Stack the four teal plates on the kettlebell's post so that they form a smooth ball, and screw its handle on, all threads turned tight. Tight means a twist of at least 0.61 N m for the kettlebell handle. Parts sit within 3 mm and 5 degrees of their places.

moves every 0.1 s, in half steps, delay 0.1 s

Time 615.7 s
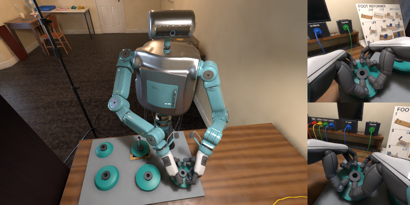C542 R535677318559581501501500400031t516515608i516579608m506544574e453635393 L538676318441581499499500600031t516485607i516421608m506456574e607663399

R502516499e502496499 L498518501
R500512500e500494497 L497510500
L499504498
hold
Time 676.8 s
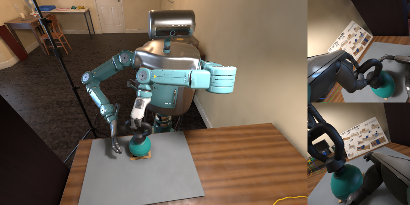C542 R470665358587541472470500405096t515464606i521630607m504630608e395634453 L484628353500600500523500597009t518470607i519438609m507455563e558567355

R535516489e520530480 L500512500
R535516489e520528480 L500508500
R532514491 L500506500
R528512492 L500506500
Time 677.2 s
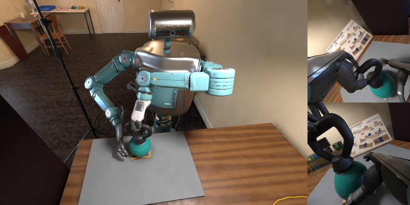C542 R477669355587541472470500405096t515464606i521630607m504630608e400640450 L484632353500600500523500597009t518470607i519438609m507455563e558569354

R519510494 L499506498
R513506497 L497504497500508500500
R507504499 L499502498500544500500
L499502498500584500500e573514480
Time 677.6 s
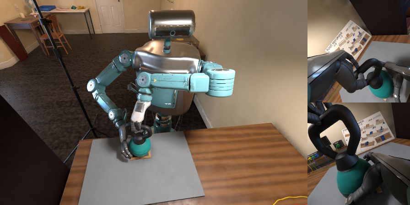C542 R482671354587541472470500405096t515464606i521630607m504630608e403644448 L483633353500600500525500597009t519470607i519438609m507455563e558570354

L499502498500606500500
L500502500500602500500
L499502498500566500500
L499502498500526500500
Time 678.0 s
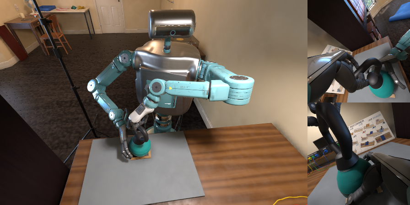C542 R482671354587541472470500405096t515464606i521630607m504630608e404645448 L483633352500600500579500561009t520470607i519438609m507455563e574575350

hold
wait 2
L499504498t500483493i503518491
Lt498494503i499506505m500500502
Lt499511515i497484517m500501505
